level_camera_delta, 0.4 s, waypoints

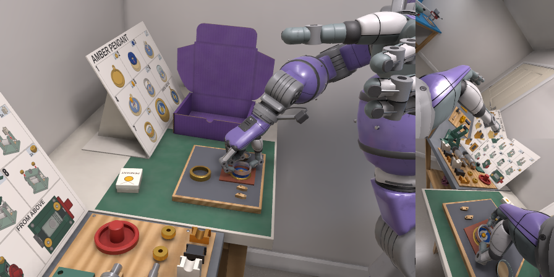R 106 512 781, 0 100 -1, -91 0 -42, 26, tips 16 19 106, 17 75 108, 7 45 64, -10 41 58. L 107 82 309, -94 2 -35, -35 3 94, 96, tips 15 12 123, 21 -106 124, 4 -106 125, -13 -107 122. Base. Camera 540, 2 48 88, 100 -5 0

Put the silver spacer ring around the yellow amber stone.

R500504500500500500485t500503499i500496499m500500500r500500500 L500500500 B500500500
